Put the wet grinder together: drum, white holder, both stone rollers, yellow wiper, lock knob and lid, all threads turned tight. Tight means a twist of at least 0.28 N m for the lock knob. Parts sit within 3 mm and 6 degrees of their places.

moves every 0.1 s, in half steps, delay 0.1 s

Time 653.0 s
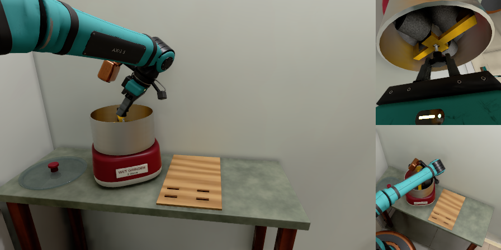C521 R444560436443582507488500401035

R499518497
R499518497
R499516497
hold
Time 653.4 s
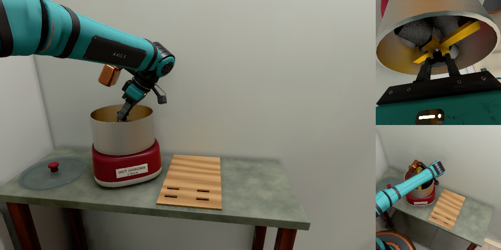C521 R444563436443582507488500401035

R499502497
hold
hold
R499498497
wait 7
R499498497500500500515
hold
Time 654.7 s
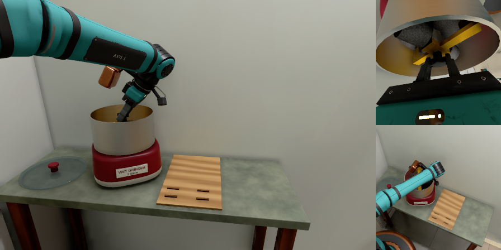C521 R444564436443582507488500401035

hold
hold
R498498499502492497500
R499502497507468483500
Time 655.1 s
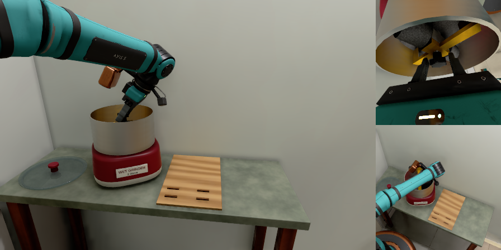C521 R444564436443582507488500401050

R500504496514442471500
R501504494516424463500
R501502494517418461500
R503500495515416460500
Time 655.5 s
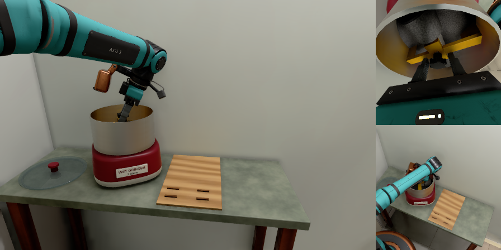C521 R444565435457590496524507403050

R505500496515416460500
R505498498515416460500
R504498500516424463478
R502498501509450475500
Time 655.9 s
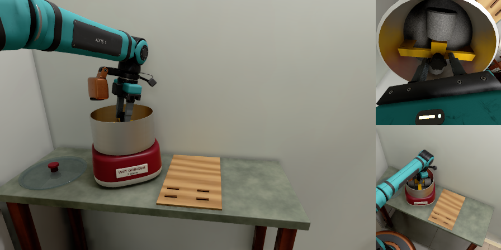C521 R445566435484598490571504429050

R500498500505476487500
hold
hold
R501498498
